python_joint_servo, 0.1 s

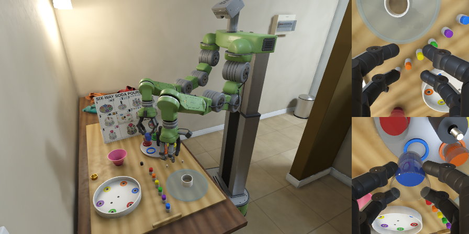R joints -36 42 30 39 142 126 12, 572 191 147, 7 19 -98, -95 32 0, 27, tips 18 -21 146, 18 22 146, -18 21 146, -18 -22 145. L joints 34 14 83 16 62 -150 -96, 495 478 192, 0 0 -100, 55 84 0, 26, tips 19 21 146, 18 -21 146, -18 -21 146, -18 22 146. Torso joints 736. Base. Camera 608 1125 719, -18 -87 -46, -98 21 -1
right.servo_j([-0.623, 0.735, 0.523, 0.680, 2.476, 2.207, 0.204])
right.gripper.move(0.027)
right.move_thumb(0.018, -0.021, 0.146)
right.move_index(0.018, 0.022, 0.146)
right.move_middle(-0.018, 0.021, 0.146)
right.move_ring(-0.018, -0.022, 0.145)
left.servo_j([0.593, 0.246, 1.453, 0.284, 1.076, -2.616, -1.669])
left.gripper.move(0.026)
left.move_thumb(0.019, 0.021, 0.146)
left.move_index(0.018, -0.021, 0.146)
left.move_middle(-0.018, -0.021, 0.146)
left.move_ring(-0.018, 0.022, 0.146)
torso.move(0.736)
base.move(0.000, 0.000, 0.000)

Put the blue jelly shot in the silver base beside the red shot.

right.servo_j([-0.648, 0.739, 0.423, 0.696, 2.553, 2.071, 0.298])
right.gripper.move(0.012)
right.move_thumb(0.019, -0.015, 0.143)
right.move_index(0.019, 0.012, 0.143)
right.move_middle(-0.017, 0.012, 0.143)
right.move_ring(-0.017, -0.012, 0.142)
left.servo_j([0.593, 0.246, 1.454, 0.283, 1.077, -2.617, -1.668])
left.move_thumb(0.019, 0.022, 0.146)
